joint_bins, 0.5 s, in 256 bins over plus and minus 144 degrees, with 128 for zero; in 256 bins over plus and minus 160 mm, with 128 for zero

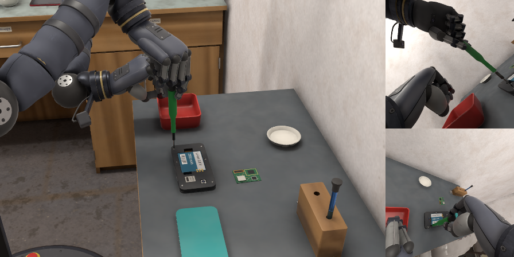R joints 13 9 -55 114 -25 -107 66, 411 -50 1023, 3 -10 -100, 93 -37 6, 2, tips 15 35 124, 16 59 125, 6 45 63, -10 43 56, -22 42 50. L joints 15 18 -90 84 -79 -97 104, 405 64 962, 84 25 -49, -51 3 -86, 0, tips 21 -44 80, 18 -48 125, 6 -43 74, -10 -40 67, -22 -39 60. Torso joints 921. Base. Camera 509 -868 1489, -6 83 -56, 100 7 -1

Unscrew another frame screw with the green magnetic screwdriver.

128 128 128 127 128 129 128 0 128 128 128 128 128 128 128 128 128 128 128 128 128 128 128 128 128 128 128 128 128 128 0 128 128 128 128 128 128 128 128 128 128 128 128 128 128 128 128 128 128 128
